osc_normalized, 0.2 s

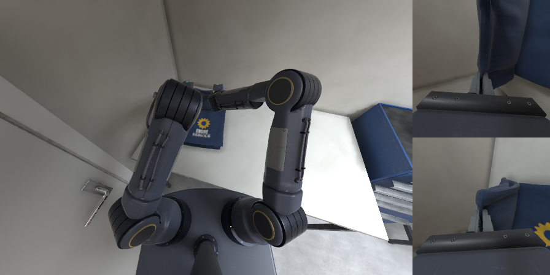R 687 -72 1060, 86 -11 -49, -50 -3 -87, 6. L 707 88 1061, 86 -11 -49, -47 15 -87, 6. Base. Head 0 57. Camera 44 0 1588, 54 0 -84, 0 -100 0

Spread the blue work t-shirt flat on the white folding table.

[-0.108, 0.012, -0.098, 0.015, 0.052, -0.007, 0.92, -0.112, 0.013, -0.100, 0.009, 0.048, 0.004, 0.92, 0.000, 0.000, 0.000, 0.000, 0.000]
